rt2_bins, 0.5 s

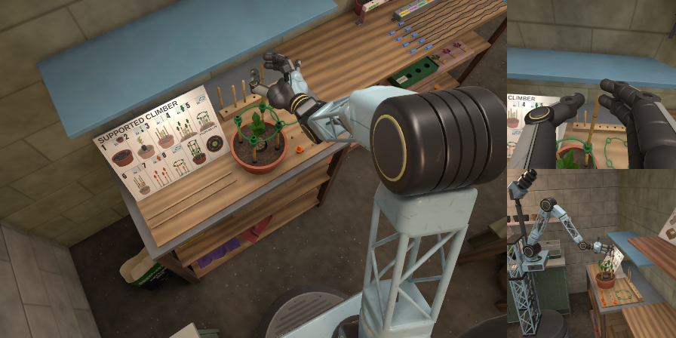R 834 -128 1283, 97 10 -21, 11 -99 2, 24, tips 0 -24 176, 30 23 178, 0 23 178, -30 122 159. Base. Camera 209 182 2051, 40 -16 -90, -44 -90 -3

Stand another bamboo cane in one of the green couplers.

0 128 128 129 128 128 128 216 128 128 128 128 128 128 128 128 128 128 128 128 128 128 128
